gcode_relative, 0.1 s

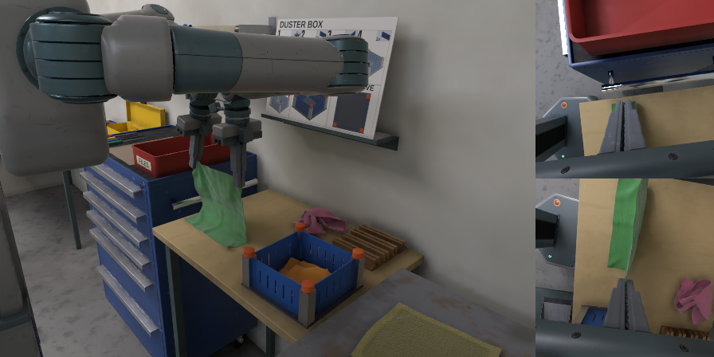R 474 15 1038, 0 0 -100, 99 12 0, 2. L 446 242 1034, -4 29 -96, 99 13 0, 2. Base. Camera -32 -847 1428, 54 77 -36, 82 -57 1

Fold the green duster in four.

T1 G91 G1 X1.3 Y-5.5 Z-1.6 A0.0 B0.0 C0.0 S0.0
T2 G91 G1 X2.7 Y-5.0 Z-1.0 A0.0 B0.0 C0.0 S0.0
